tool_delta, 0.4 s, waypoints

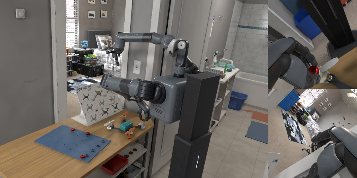R -109 358 1727, 11 90 41, -30 -37 88, 96, tips 17 -13 122, 29 106 123, 6 107 125, -18 107 121. L 134 742 1499, -1 100 3, -84 -3 54, 16, tips 18 -31 123, 25 -63 124, 6 -64 123, -13 -40 60. Base. Camera 828, 3 32 95, 100 -8 0

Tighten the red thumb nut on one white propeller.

R500500500t500500500i500500500m500500500r500500500 L498499500500499603485t501480493i499509497m500509497r500499497 B500500500
